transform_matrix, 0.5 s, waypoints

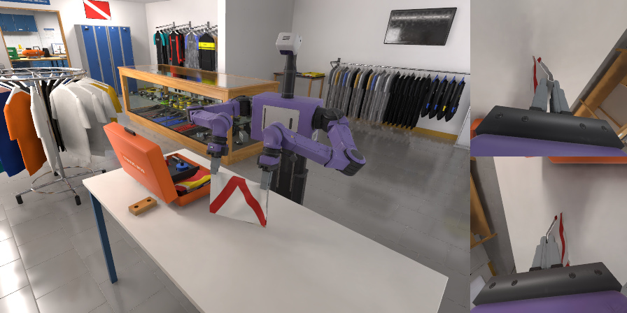R 549 -114 245, 29 1 -96, -96 -3 -29, 3. L 540 125 245, 29 1 -96, 96 4 29, 12. Base. Camera 1374 487 776, -78 -47 -41, -52 85 2
right matrix: 0.036 -0.955 0.294 0.549 -0.999 -0.034 0.011 -0.114 0.000 -0.295 -0.956 0.245; gripper: 0.003
left matrix: -0.042 0.957 0.286 0.540 0.999 0.041 0.012 0.125 0.000 0.287 -0.958 0.245; gripper: 0.012
base: 0.000 0.000 0.000

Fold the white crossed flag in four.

right matrix: -0.232 -0.916 0.327 0.533 -0.973 0.219 -0.077 -0.120 -0.001 -0.336 -0.942 0.245; gripper: 0.000
left matrix: 0.229 0.916 0.329 0.588 0.973 -0.214 -0.080 0.115 -0.003 0.338 -0.941 0.245; gripper: 0.006
